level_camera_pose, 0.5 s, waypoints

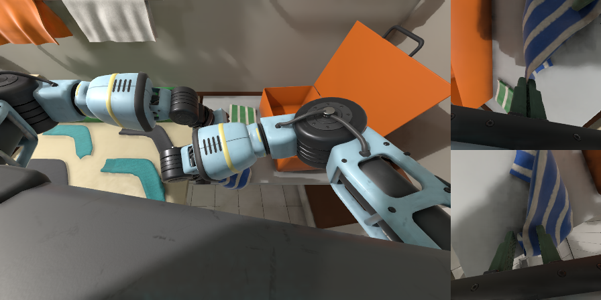R -23 492 226, 44 84 32, 90 -42 -16, 33. L 5 427 336, 51 83 22, -85 53 -1, 2. Base. Head 9 57. Camera 1307, 0 84 54, 100 0 0
R494623306544584532590458484033 L501607334551583522415553499002 B500500500 E500500

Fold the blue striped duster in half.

R495624307545583532589458483013 L501607334551583522415553499000
